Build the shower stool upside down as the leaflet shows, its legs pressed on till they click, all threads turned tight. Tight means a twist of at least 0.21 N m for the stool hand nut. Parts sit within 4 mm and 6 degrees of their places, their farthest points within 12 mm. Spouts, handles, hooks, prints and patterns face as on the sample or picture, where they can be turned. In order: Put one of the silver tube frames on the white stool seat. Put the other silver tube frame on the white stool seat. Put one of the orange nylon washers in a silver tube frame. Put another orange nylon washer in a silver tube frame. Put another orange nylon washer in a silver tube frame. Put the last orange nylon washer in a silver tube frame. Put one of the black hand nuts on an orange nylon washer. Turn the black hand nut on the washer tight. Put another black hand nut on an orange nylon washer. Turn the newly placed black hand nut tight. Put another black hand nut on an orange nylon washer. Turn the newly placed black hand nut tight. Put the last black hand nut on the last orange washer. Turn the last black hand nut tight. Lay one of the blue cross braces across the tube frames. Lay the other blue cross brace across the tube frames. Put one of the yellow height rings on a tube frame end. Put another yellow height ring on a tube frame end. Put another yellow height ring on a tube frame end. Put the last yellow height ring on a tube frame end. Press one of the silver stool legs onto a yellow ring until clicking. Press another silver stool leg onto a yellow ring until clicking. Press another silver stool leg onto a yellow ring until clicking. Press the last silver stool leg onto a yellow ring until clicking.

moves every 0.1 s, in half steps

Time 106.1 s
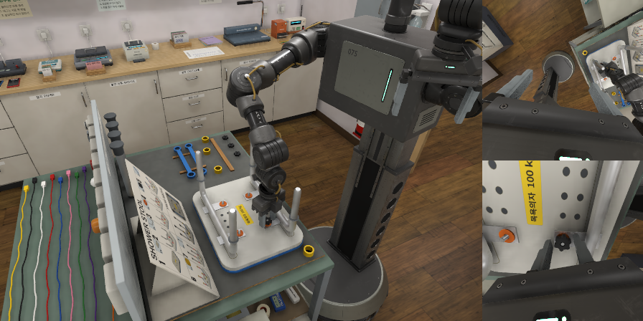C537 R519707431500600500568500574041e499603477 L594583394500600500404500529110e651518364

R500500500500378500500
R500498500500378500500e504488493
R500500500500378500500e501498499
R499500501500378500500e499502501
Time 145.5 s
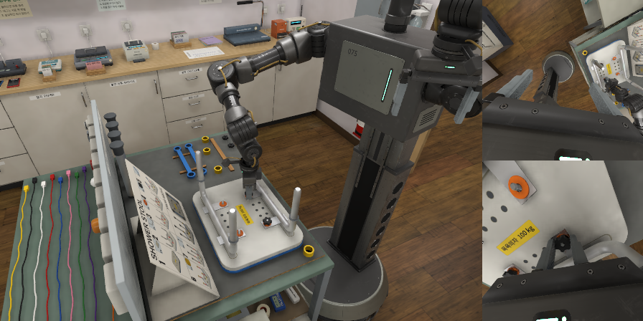C537 R504708465500600500498500600029e481612515 L594583394500600500404500529110e651518363

hold
hold
hold
R500488500
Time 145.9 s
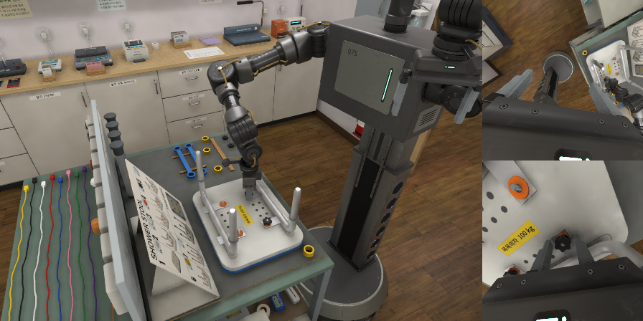C537 R504708465500600500499500600041e481612515 L594583394500600500404500529110e651518363

R501468499
R501444493500494500503e490452490
R502430483500482500500e489426476
R488426492500472500500e488420486
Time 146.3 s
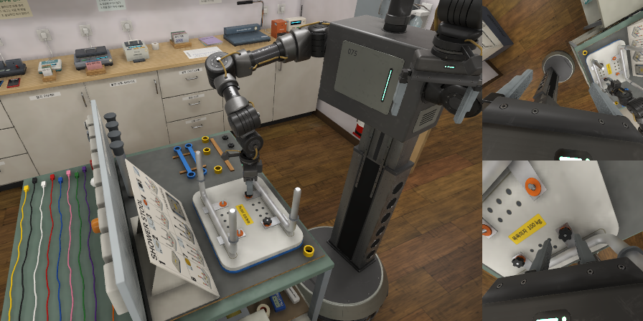C537 R504696463500600500491500600044e480604513 L594583394500600500404500529110e651518363

R464428515500466500500
R439440547500464500500
R425458572500460500500
R427478590501466499500
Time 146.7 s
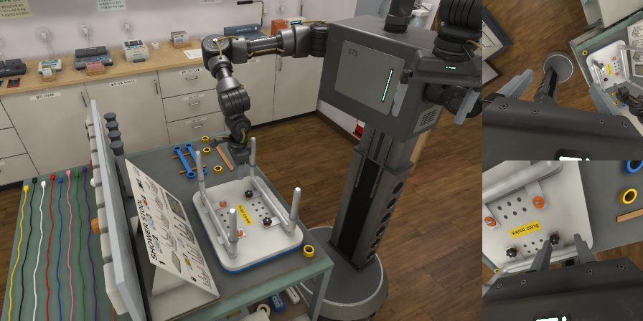C537 R492686473500600500466500594044e476592523 L594583394500600500404500529110e651518363

R438490601501478499500
R451498608500488500500
R463504613
R470508617e510496616
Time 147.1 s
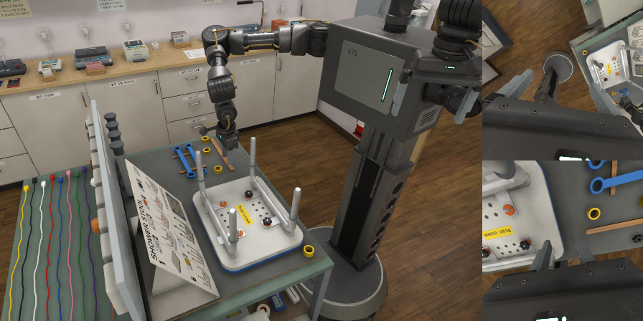C537 R483686494500600500459500591044e475590545 L594583394500600500404500529110e651518363

R476512620e517498614
R482516620
R486518618
R490516619
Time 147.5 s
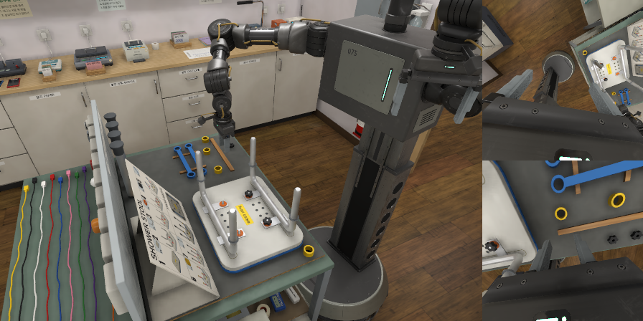C537 R479689518500600500459500591044e479590569 L594583394500600500404500529110e651518363

R494518618
R494520618
R494522618
R496524619
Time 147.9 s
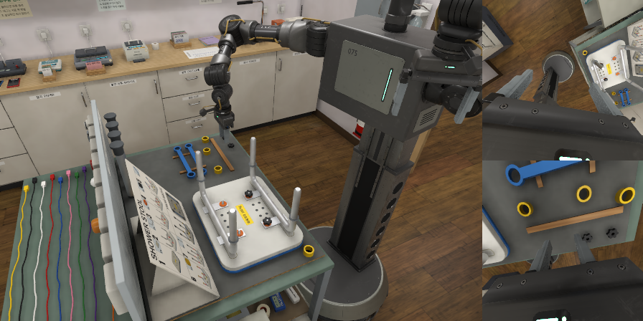C537 R478693541500600500459500591044e489591589 L594583394500600500404500529110e651518363

R496524619
R496526616
R494528618
R495534611
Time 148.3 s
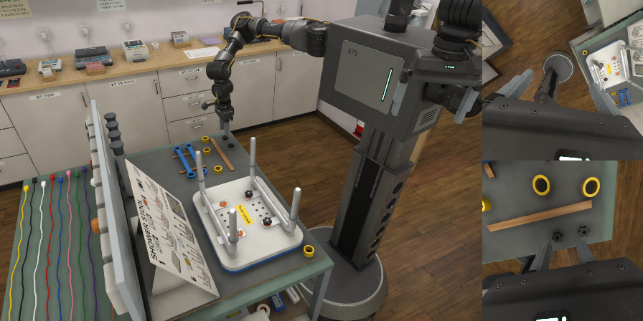C537 R477698565500600500459500591044e501592605 L594583394500600500404500529110e651518363

R496540601
R497546574
R499548540
R499538513
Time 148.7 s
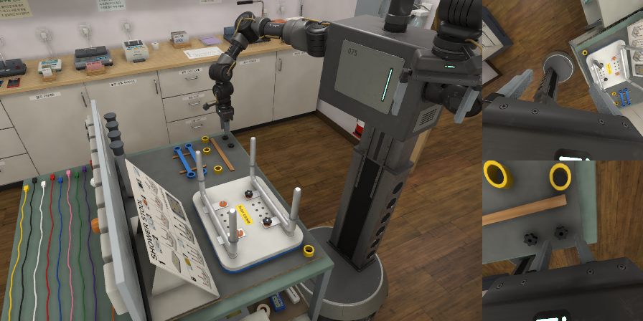C537 R477707577500600500459500591044e506593609 L594583394500600500404500529110e651518363

R499520499
hold
R501500499
hold
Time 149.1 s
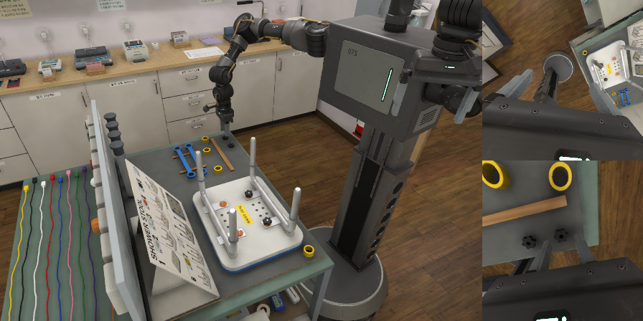C537 R477709577500600500459500591044e505594608 L594583394500600500404500529110e651518363

R500502500
R501516496
R501532493
R501538493
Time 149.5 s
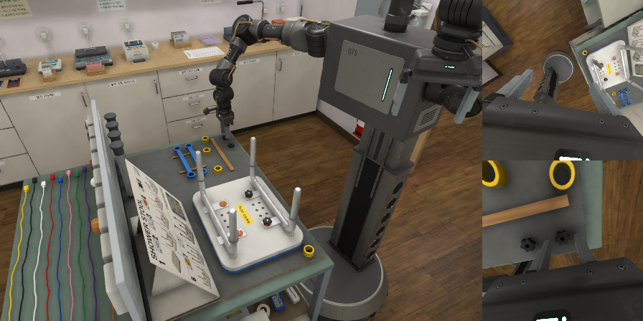C537 R477713576500600500459500591044e504595607 L594583394500600500404500529110e651518363

R499534499
R499522499
hold
hold
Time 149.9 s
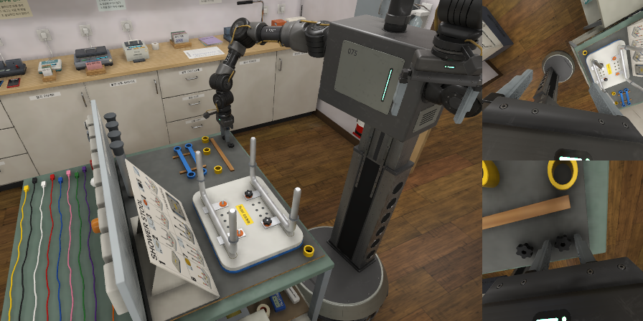C537 R477717576500600500459500591044e502597604 L594583394500600500404500529110e651518363

R501498499500500500460
R500498500500500500460
R500500500500500500460
R500500500500500500470
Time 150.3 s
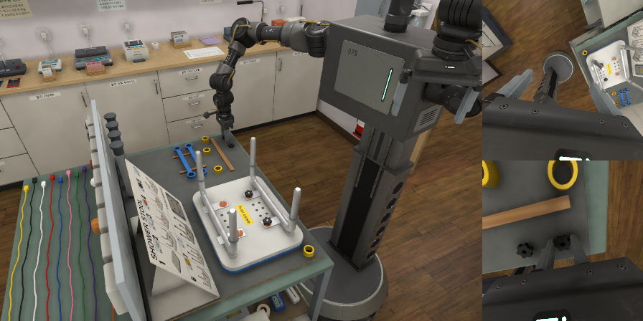C537 R477717576500600500459500591030e502597604 L594583394500600500404500529110e651518363

hold
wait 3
R500478497
R500458492500496500500
R503446465500486500500
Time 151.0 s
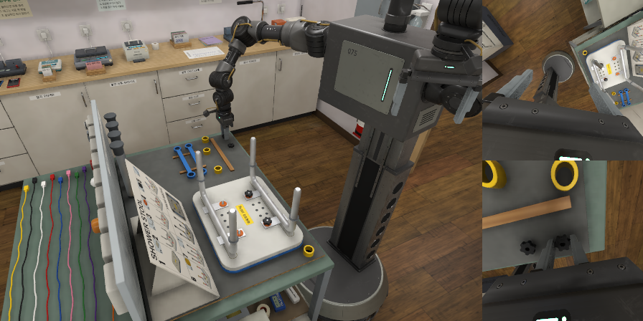C537 R477713576500600500459500591030e503596606 L594583394500600500404500529110e651518363

R508452433500478500500
R509458402500470500500
R509464388501466499500e451498447
R507468381500464500500
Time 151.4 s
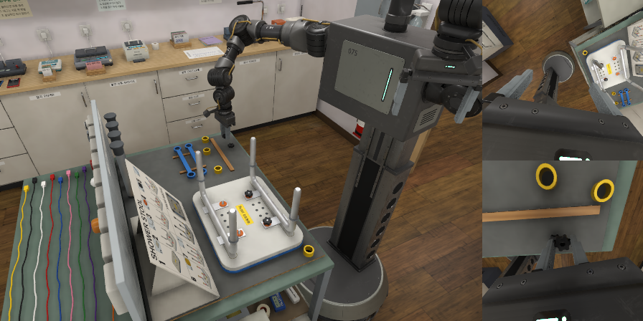C537 R478704559500600500442500582030e498595601 L594583394500600500404500529110e651518363

R507470381500464500500
R511474382500466500500
R511476379500466500500
R511476379500464500500
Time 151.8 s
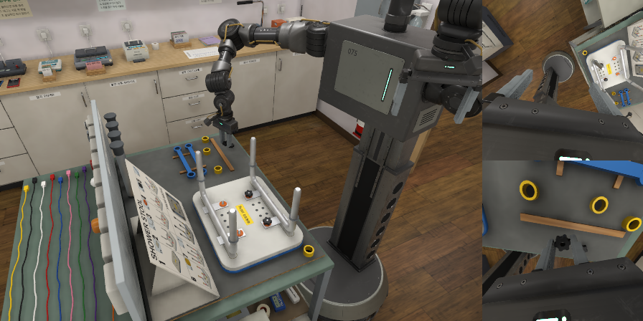C537 R480699535499600500425500566030e487595585 L594583394500600500404500529110e651518363

R510478378501464499500e448496391
R510478378500464500500e454488386
R510478378500466500500e462492382
R508478379500466500500e470492385
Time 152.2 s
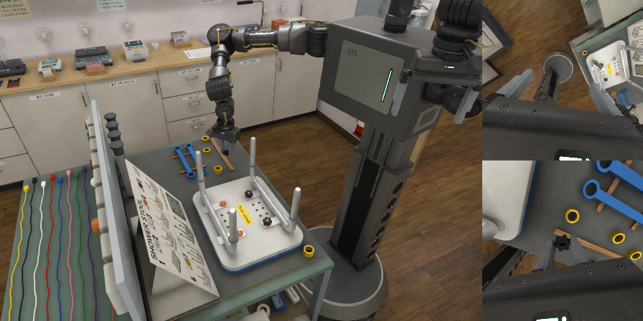C537 R482694511499600500411499545030e478594563 L594583394500600500404500529110e651518363

R508478379499464499500
R508478379499464499500
R507478378500464500500
R507478378500466500500
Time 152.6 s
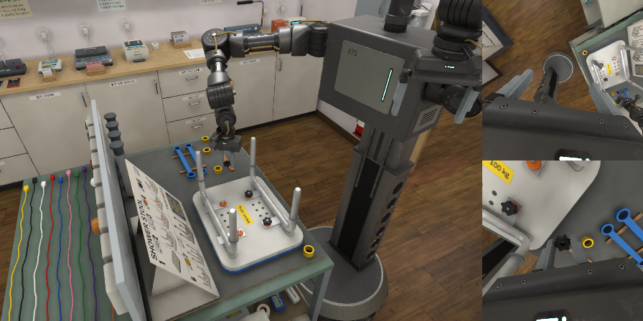C537 R483690488500600500403500522030e475593540 L594583394500600500404500529110e651518363

R504478378500466500500
R501478381499466501500
R497480388499466501500
R487492411499472501500
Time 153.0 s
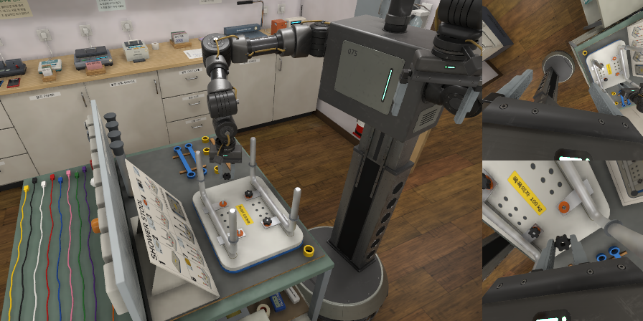C537 R484686464500600500400500499030e477590518 L594583394500600500404500529110e651518363

R479512437500476500500
R479550464500476500500e515524454
R485580481499474501500e514542467
R491582495499480501500
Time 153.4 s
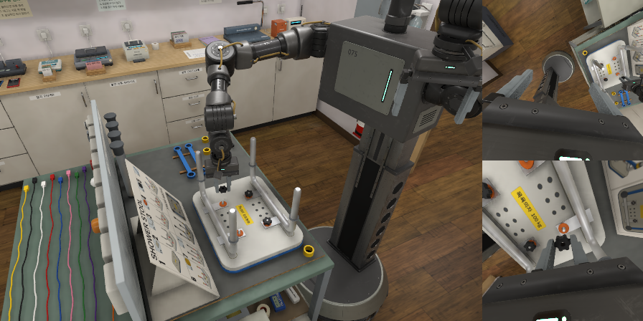C537 R480694455500600500402500481030e480594507 L594583394500600500404500529110e651519364

R496560499500488500500
R499534501
R501514501500498500500
hold
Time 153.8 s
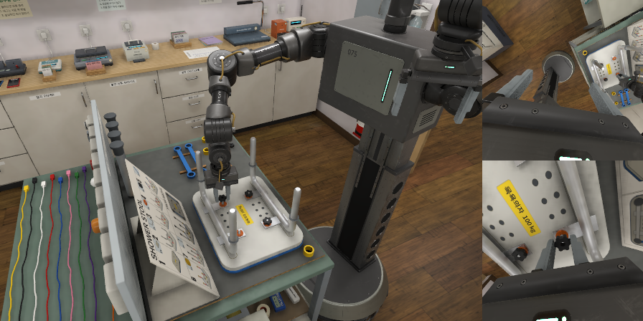C537 R480703454500600500403500476030e482600505 L594583394500600500404500529110e651518364

hold
R500500500
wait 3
R501502501
R500508500
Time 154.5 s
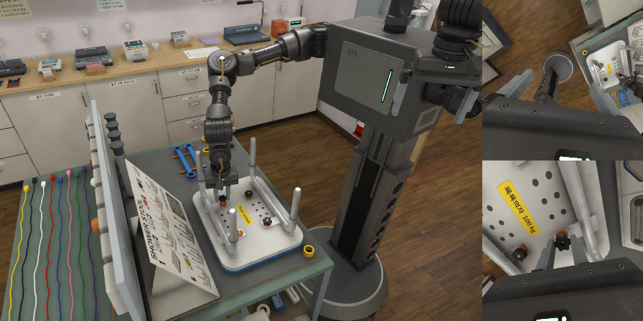C537 R480703454500600500403500476030e482600505 L594583394500600500404500529110e651519364

R500512500
R500512500
R500512500
R500512500
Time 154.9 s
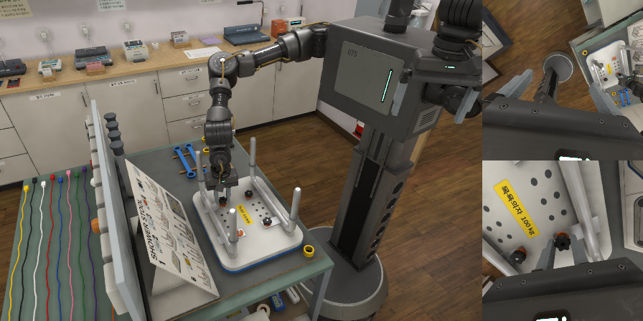C537 R480705454500600500403500476030e482602505 L594583394500600500404500529110e651519364

R499510501
R500506500
hold
hold
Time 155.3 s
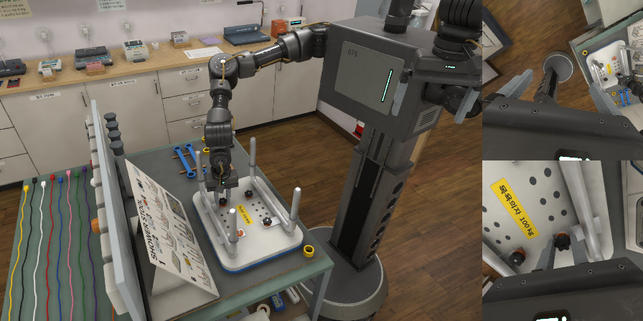C537 R480706454500600500403500476030e482602505 L594583394500600500404500529110e651518364

hold
R500500500
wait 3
R500502500500530500500
R500502500500562500500
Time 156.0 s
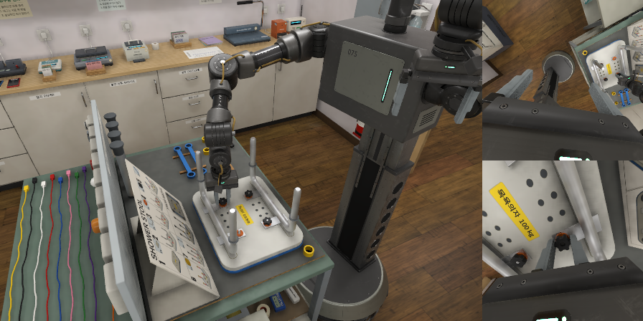C537 R480706454500600500401500488030e482603505 L594583394500600500404500529110e651519364

R500502500499594501500
R500502500499612501500
R500502500500622500500
R500502500500620500500
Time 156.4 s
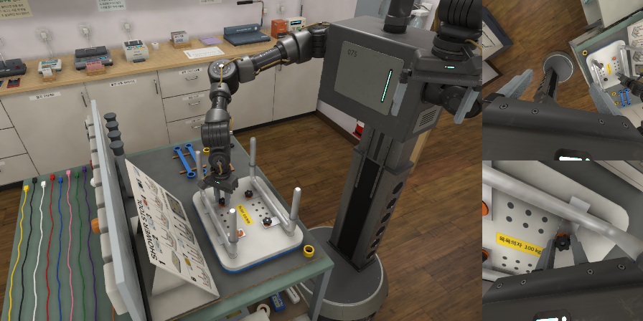C537 R480706454500600500419500558030e482608507 L594583394500600500404500529110e651519364

R500502500500608500500
R500502500500582500511
R500502500500522500500
R500502500500462500500
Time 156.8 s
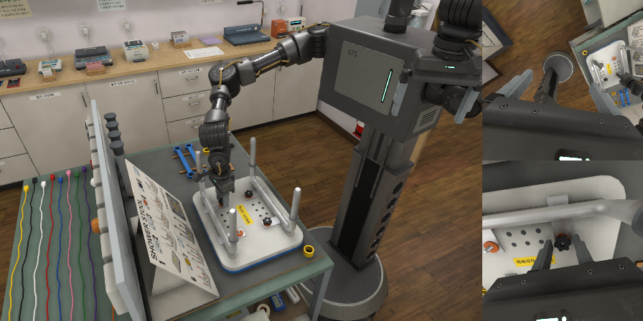C537 R480707455500600500446500584041e483612509 L594583394500600500404500529110e651519364

R500502500500414500500
R499500499500390500500
R500500500500380500500
R500498500500378500500e497464489
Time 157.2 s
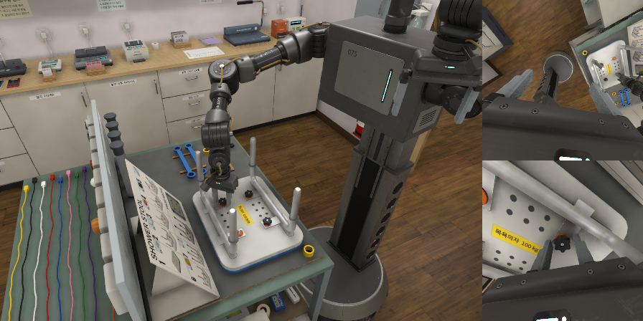C537 R480707454500600500404500526041e483608507 L594583394500600500404500529110e651519364

R501498501500376500500
R500498500500378500500
R500500500500376500500
R500500500500380500500
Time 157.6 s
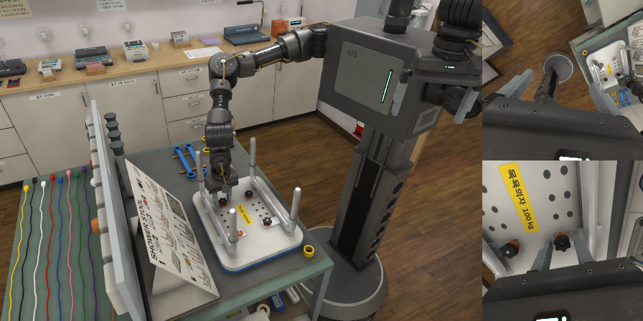C537 R480707454500600500416500446041e482601504 L594583394500600500404500529110e651519364

R500500500500394500500
R500500500500420500482
R501500501500478500500
R501498501500540500500
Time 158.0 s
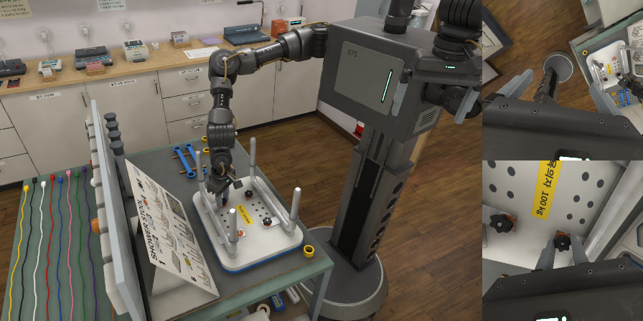C537 R480707454500600500442500419030e483598502 L594583394500600500404500529110e651519364

R500498500499588499500
R500498500499606499500
R500498500500590500492
R500498500500562500500
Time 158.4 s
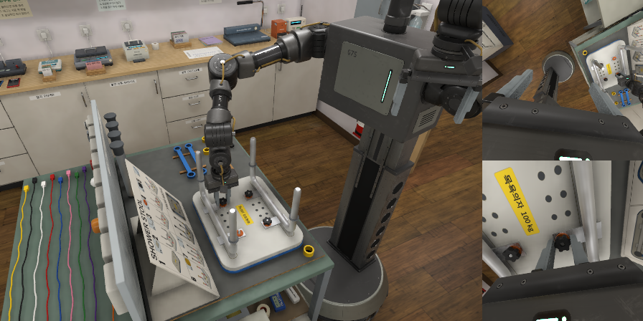C537 R480707454500600500405500467030e482602505 L594583394500600500404500529110e651519364

R500498500500546500500
R500498500500540500500
R500498500500540500500
R500498500500544500500
